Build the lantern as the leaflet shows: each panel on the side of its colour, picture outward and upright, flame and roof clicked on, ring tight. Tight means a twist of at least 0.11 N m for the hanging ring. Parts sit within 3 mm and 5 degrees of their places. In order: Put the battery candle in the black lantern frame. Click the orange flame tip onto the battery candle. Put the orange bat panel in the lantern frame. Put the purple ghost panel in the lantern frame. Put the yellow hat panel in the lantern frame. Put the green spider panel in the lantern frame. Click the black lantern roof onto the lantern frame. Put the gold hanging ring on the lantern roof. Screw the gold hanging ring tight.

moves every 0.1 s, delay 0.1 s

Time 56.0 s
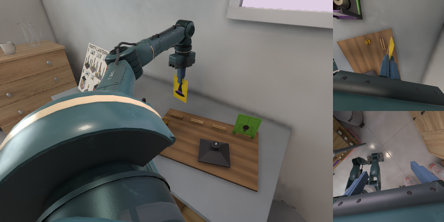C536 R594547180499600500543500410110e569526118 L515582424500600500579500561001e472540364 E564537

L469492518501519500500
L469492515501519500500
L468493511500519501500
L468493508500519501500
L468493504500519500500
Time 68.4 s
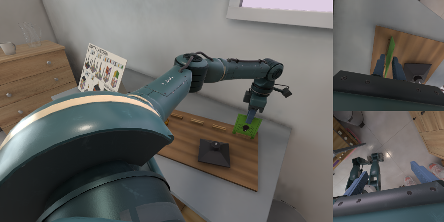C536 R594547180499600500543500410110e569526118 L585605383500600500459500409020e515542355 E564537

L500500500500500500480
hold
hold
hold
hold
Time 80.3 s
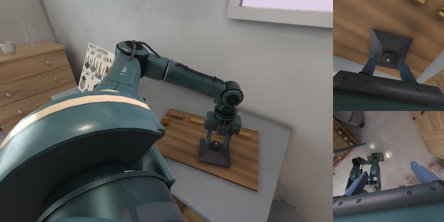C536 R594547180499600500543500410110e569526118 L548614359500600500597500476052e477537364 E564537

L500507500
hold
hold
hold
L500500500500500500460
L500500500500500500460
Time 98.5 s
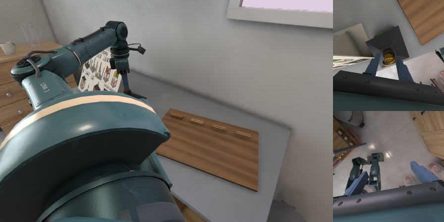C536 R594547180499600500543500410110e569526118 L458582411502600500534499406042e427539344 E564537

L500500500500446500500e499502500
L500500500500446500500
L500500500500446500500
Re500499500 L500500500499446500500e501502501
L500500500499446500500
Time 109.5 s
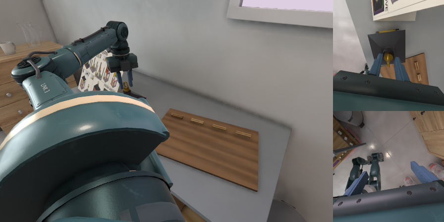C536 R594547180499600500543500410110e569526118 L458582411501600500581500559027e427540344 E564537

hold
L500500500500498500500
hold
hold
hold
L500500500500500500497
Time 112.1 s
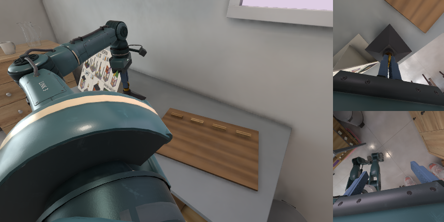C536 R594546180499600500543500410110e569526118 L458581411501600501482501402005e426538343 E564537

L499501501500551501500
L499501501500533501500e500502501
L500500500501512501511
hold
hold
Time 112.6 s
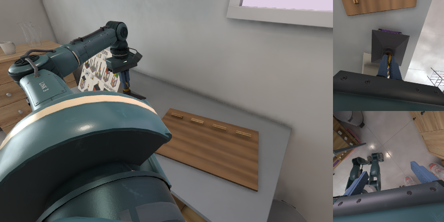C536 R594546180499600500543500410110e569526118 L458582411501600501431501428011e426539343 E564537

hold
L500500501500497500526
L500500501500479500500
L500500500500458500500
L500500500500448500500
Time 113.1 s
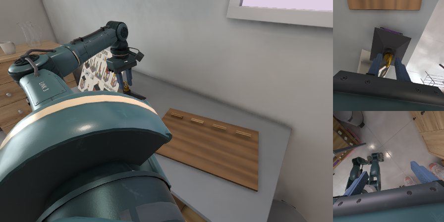C536 R594547180499600500543500410110e569526118 L457582411500600501447501415039e426539343 E564537

L500500500500446500500e500502501
L500500500500446500500
L500500500500446500500
L500500500500446500500
L501500500501446500500e499502500
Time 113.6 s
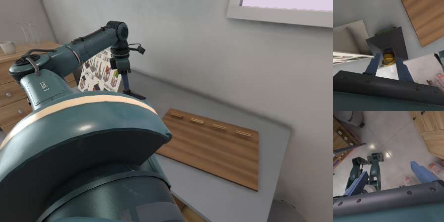C536 R594546180499600500543500410110e569526118 L457582411500600500541500409042e427539343 E564537

L500500500501446500500
L500500500500446499500
L500500500500446499500
Re500499500 L500500500500446500500e500503500
L500500500500446500500
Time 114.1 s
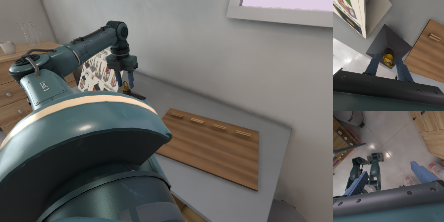C536 R594546180499600500543500410110e569526118 L458582411501600500599499483042e427539343 E564537

L501500500500446499484
L500500499500446500500
L500500500500450500500
L500500500500468500500e501502500
hold
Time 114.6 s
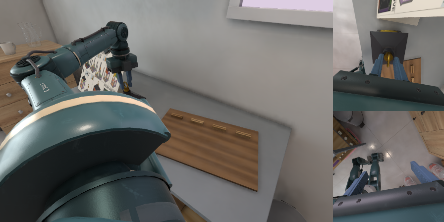C536 R594547180499600500543500410110e569526118 L458582411501600500573499569026e427539343 E564537

hold
L500500500500500500500
hold
hold
L499500500500500500497
hold
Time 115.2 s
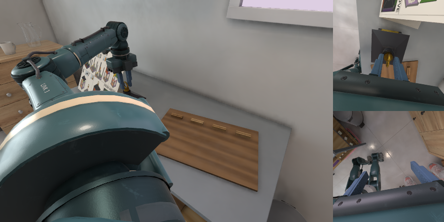C536 R594547180499600500543500410110e569526118 L458582411501600500569499572026e427540343 E564537

L499500500501499500477
hold
L500500500500500500500
hold
hold
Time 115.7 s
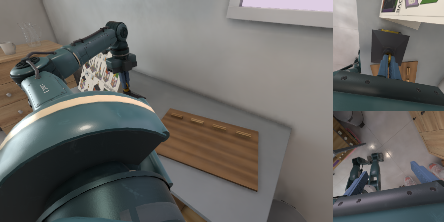C536 R594547180499600500543500410110e569526118 L457582411501600501569499573005e426540343 E564537

L500500500500504500500
L500501500500522500500
L500501500500541500500
L500501500500552501500
L500501500499554501500e502501501
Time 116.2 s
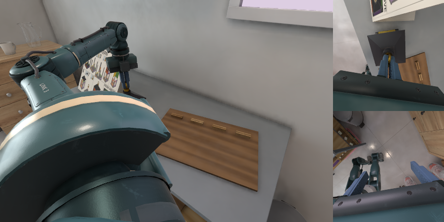C536 R594547180499600500543500410110e569526118 L457582411501600501592499540005e426540343 E564537

L499502500499554501500
L499502500500555500500
L499502500499555501500
L499502500499554501500
Re500499500 L499502500500554501500e500502500
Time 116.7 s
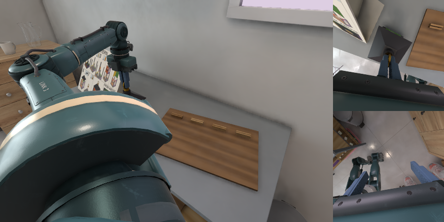C536 R594546180499600500543500410110e569526118 L457582411501600501584500445005e426539343 E564537

L499502500500554501500
L499502500499554501500
L499502500500554501500
L499502500500554501500
L499502500500554501500e499500500
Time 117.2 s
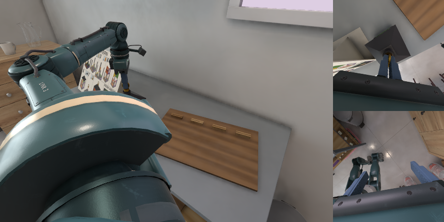C536 R594547180499600500543500410110e569526118 L457582411501600501501501400005e426539343 E564537

L499502500500555501500
L499501501500551502500
L499501501500532501500
L499501501501512501511
L499501500501502501500
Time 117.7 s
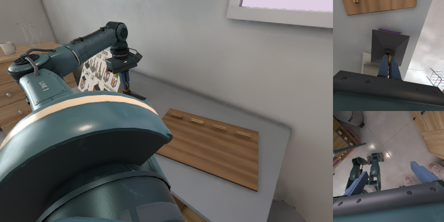C536 R594547180499600500543500410110e569526118 L457582411501600500430501428006e426538343 E564537

L500500500
hold
L501499500500496500526
L500500500500478500500e500503501
L500500500500459500500
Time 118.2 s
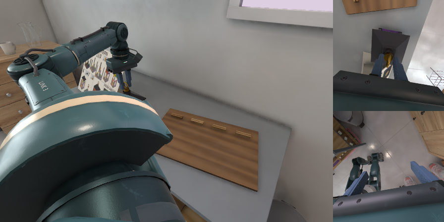C536 R594547180499600500543500410110e569526118 L457582411500600501434501425030e426538343 E564537

L500500500500448500500
L500500500500446500500
L500500500501446500500e499502500
L500500500501446500500
L500500500500446499500
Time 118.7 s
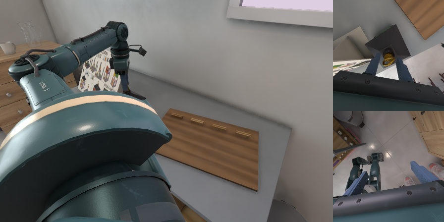C536 R594547180499600500543500410110e569526118 L457582411500600501521501402042e426539343 E564537

L500500500500446499500
Re500499500 L500500500500446500500e501503501
L500500500500446500500
L501500500501446499500
L500501500500446500500
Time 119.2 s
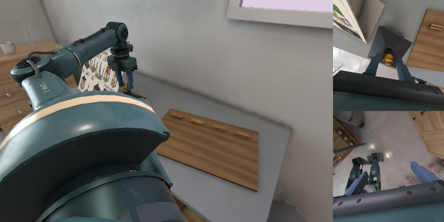C536 R594547180499600500543500410110e569526118 L457583411501600500593500463042e427540343 E564537

L500500500500446500500
L500500500500447500484e501502500
L500500500501446500500
L500500500501449499500
L500500500500468499500
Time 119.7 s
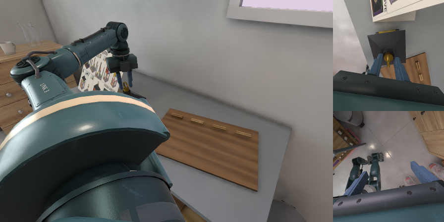C536 R594547180499600500543500410110e569526118 L457582411500600501582499557027e427540343 E564537

L500500500500488500500
hold
hold
hold
hold
L500500500499499500497
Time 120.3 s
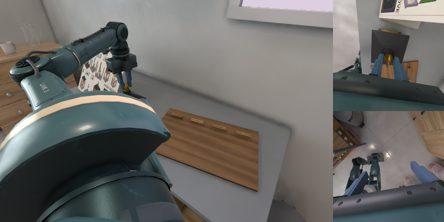C536 R594547180499600500543500410110e569526118 L457582411501600501570499571026e426540343 E564537

L499500500499498499474
hold
hold
hold
L500499500500504500500
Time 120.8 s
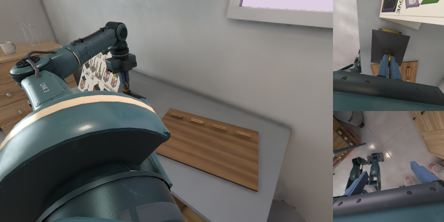C536 R594547180499600500543500410110e569526118 L457582411501600500569499573005e427540343 E564537

L500500500500522500500
L500500500500542500500e501502499
L500500500500552500500
L500500500500554500500
L500501500500554500500
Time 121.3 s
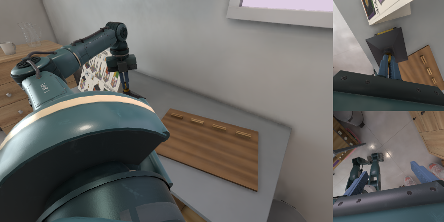C536 R594547180499600500543500410110e569526118 L457582411501600500598499521005e427540343 E564537

L500501500500554500500e501501499
L500501500500554500500
L500501500500555500500
L500501500500555500500
L500501500500554500500
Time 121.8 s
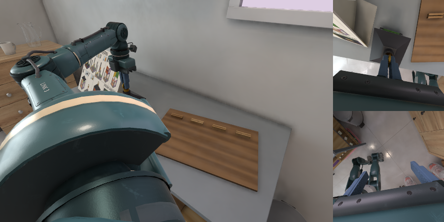C536 R594547180499600500543500410110e569526118 L457583411501600500571499430005e427539343 E564537

L499501500500554500500e499501500
L499501500500555500500
L499501500500555500500
L500501500500554500500
L500501500500554500500e499501500
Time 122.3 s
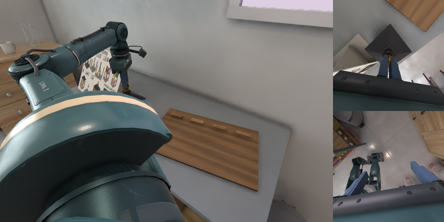C536 R594547180499600500543500410110e569526118 L457582411501600500480501402005e426539343 E564537

L500500501500551500500
L500500501500533500500
L500500501500513500511
hold
hold
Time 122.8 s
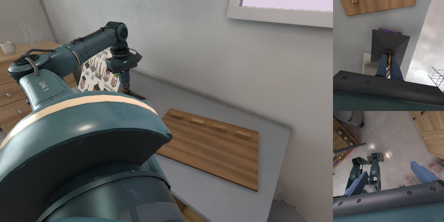C536 R594547180499600500543500410110e569526118 L457582411501600501429501430015e426538343 E564537

hold
L500500500500496500526
L500500500500478500500
L500500500500458500500
L500500500500448500500e500503501
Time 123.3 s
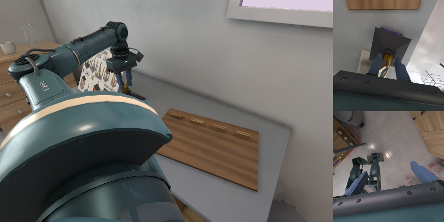C536 R594547180499600500543500410110e569526118 L457582411501600501446501416039e426538343 E564537

L500500500500446500500
L500500500500446500500
L500499500500446500500
L500500500500446500500e500502500
L500500500500446500500
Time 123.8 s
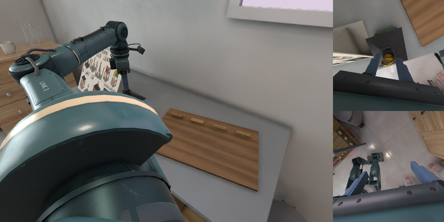C536 R594546180499600500543500410110e569526118 L457582411501600500539500408042e427538343 E564537

L500500500500446500500
L500500499500447500500
Re501500500 L500500500500446500500e500503500
L500500500500446500500
L501500500500446500500
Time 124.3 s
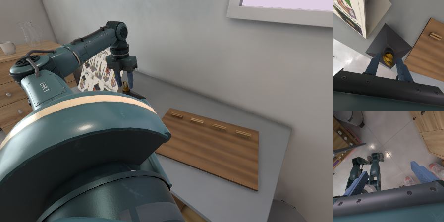C536 R594547180499600500543500410110e569526118 L457582411501600500598499481042e427540343 E564537

L500501499500446500484
L500500500500446500500
L500500500500450500500e501502500
L500500500500468500500
L500500500500488500500
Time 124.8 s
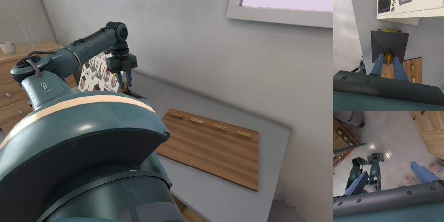C536 R594547180499600500543500410110e569526118 L457582411501600500574499567026e427540343 E564537

L499500500500498500500
L500500500
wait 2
L500500500500499500497
L499499501
L499499501501499500477
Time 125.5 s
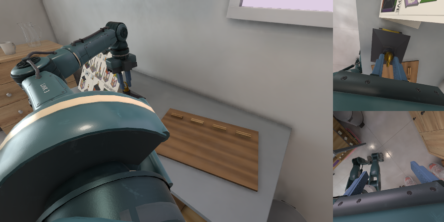C536 R594547180499600500543500410110e569526118 L457582411501600500570499571023e427540343 E564537

hold
hold
hold
hold
L500501500500504500500
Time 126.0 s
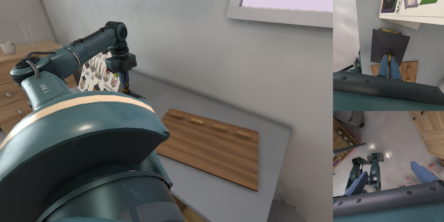C536 R594547180499600500543500410110e569526118 L457582411501600501570499572005e426540343 E564537

L500501500500522500500
L500501500500542500500
L500501500499553501500
L500501500499555501500e501501501
L500502500500555500500
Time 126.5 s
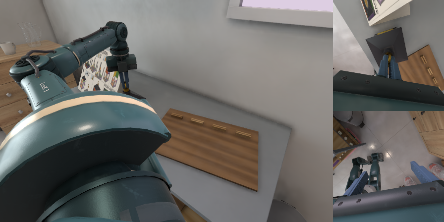C536 R594547180499600500543500410110e569526118 L457582411501600500598499519005e426539343 E564537

L500502500500555500500
L500502500500555501500
L500502500499555501500
L500502500499555501500e500501501
L500502500500555501500
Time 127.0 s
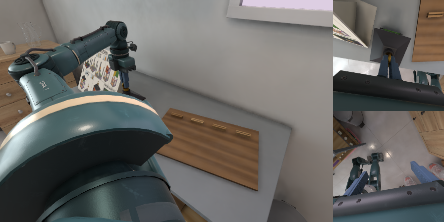C536 R594546180499600500543500410110e569526118 L457581411501600501569500428005e426538343 E564537

L500502500500555501500
L500502500500555501500
L500502500500555501500e500501501
L500502500500555501500
L500502500500555501500
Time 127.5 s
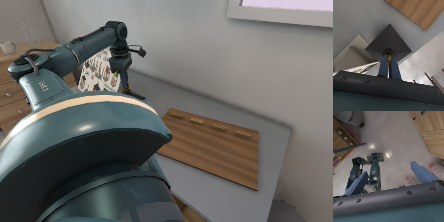C536 R594546180499600500543500410110e569526118 L457582411501600501477501403005e426538343 E564537

L500502500500552501500
L500501501500533501500
L499501501500513501511
hold
hold
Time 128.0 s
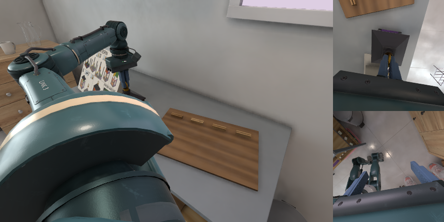C536 R594546180499600500543500410110e569526118 L457582411501600500426501433010e426538343 E564537

hold
L500500500500496500526
L500500500500478500500e499503500
L500500500500458500500
L501500500501448500500
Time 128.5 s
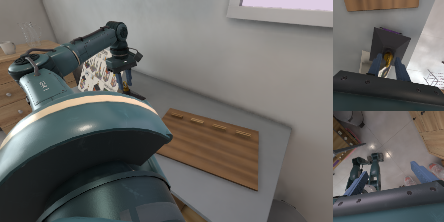C536 R594546180499600500543500410110e569526118 L457582411500600501442501419039e426538343 E564537

L500500500501446500500
L500499500500446500500e499502500
L500500500500446500500
L500500500500446500500
L500500500500446499500
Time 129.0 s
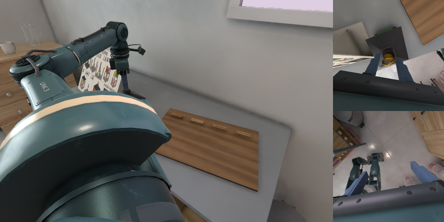C536 R594547180499600500543500410110e569526118 L457582411500600501535501406042e427539343 E564537

L500500500500446499500e500503500
L500500500500446500500
L500500500500446500500
L500500500500446500500
Re501500500 L500500500500446500500e500502500
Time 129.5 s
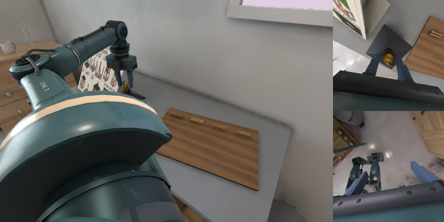C536 R594546180499600500543500410110e569526118 L457581411501600500597499477042e427539343 E564537

L500500500501446500484
L501500500501446500500
L500501499500450500500
L500500500500468500500
L500500500500487500500
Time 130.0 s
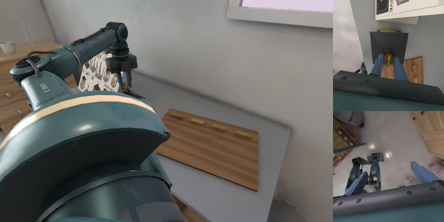C536 R594547180499600500543500410110e569527118 L457583411501600501577499564026e426540343 E564537

hold
L500500500
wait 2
L500500500500500500497
L500500501500500499474
hold
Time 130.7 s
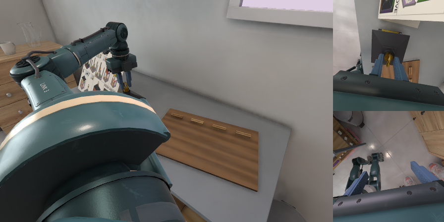C536 R594547180499600500543500410110e569527118 L457583411501600501573499568023e426540343 E564537

L500500500
hold
hold
L500502500
L500504500500504500500
L500505500500521500500e500503499
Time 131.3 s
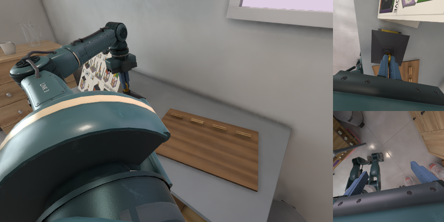C536 R594547180499600500543500410110e569527118 L457583411501600501573499568005e426540343 E564537

L500505500500540500500e500504500
L500505500500550501500
L499505500500552501500
L499506500500552500500
L499506500500552501500
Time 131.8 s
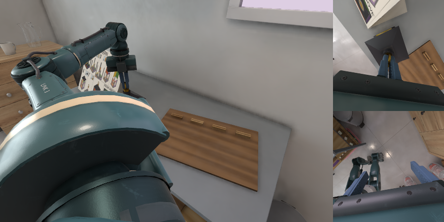C536 R594547180499600500543500410110e569527118 L457583412501600501600499509005e427540344 E564537

L499506500500552501500e500501499
L499506500500552501500e499502499
L499507500500552500500e499502499
L499507500500553500500
L499507500500553501500
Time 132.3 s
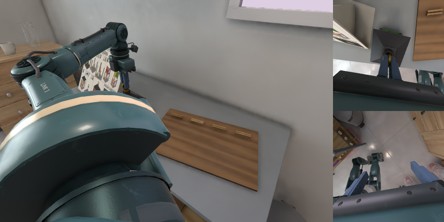C536 R594547180499600500543501410110e569527118 L457583412501600501566500425005e427540344 E564537

L499507500500552501500
L498507500500552500500
L498507500500552501500e498501499
L498507501500549501500e498502499
L498507501500545501500e498501499
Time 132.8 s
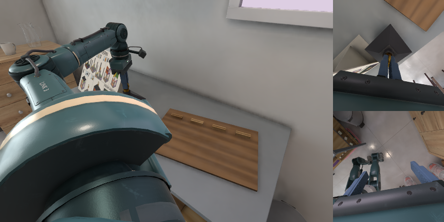C536 R594547180499600500543501410110e569527118 L457582411501600501479501402005e426539344 E564537

L499507501500538501500e499500499
L499507501500531501500e499500499
L499507501500519501500e499501499
hold
L498507501
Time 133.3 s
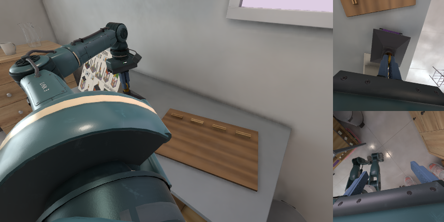C536 R594547180499600500543501410110e569527118 L457583411501600501427502431005e426539344 E564537

hold
hold
L498504501
L498502501500502500523
L499501501
